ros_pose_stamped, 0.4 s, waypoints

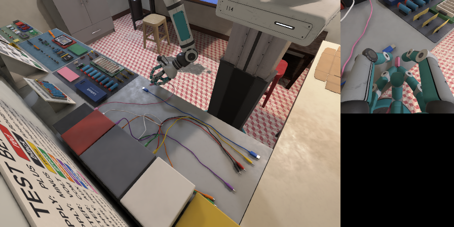R 319 -332 38, 67 -44 -59, -72 -23 -65, 25, tips 0 -29 147, 27 -9 146, 0 11 147, 12 -17 93, -11 3 147. Base. Camera 733 250 669, -40 -45 -80, -72 70 -3
pose: {position: {x: 0.3188, y: -0.3324, z: 0.0381}, orientation: {x: -0.648, y: 0.614, z: -0.445, w: 0.080}}
gripper: {position: 0.0245}
thumb: {thumb_x: 0.0000, thumb_y: -0.0286, thumb_z: 0.1466}
index: {index_x: 0.0271, index_y: -0.0088, index_z: 0.1464}
middle: {middle_x: 0.0001, middle_y: 0.0109, middle_z: 0.1472}
ring: {ring_x: 0.0124, ring_y: -0.0173, ring_z: 0.0930}
little: {little_x: -0.0112, little_y: 0.0028, little_z: 0.1474}
base: {forward: 0.0000, left: 0.0000, turn_left: 0.000}

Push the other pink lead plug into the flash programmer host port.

pose: {position: {x: 0.3447, y: -0.3371, z: 0.0421}, orientation: {x: -0.712, y: 0.519, z: -0.449, w: 0.148}}
gripper: {position: 0.0230}
thumb: {thumb_x: 0.0000, thumb_y: -0.0288, thumb_z: 0.1467}
index: {index_x: 0.0273, index_y: -0.0088, index_z: 0.1464}
middle: {middle_x: -0.0030, middle_y: 0.0076, middle_z: 0.1449}
ring: {ring_x: 0.0123, ring_y: -0.0173, ring_z: 0.0932}
little: {little_x: -0.0077, little_y: 0.0044, little_z: 0.1453}
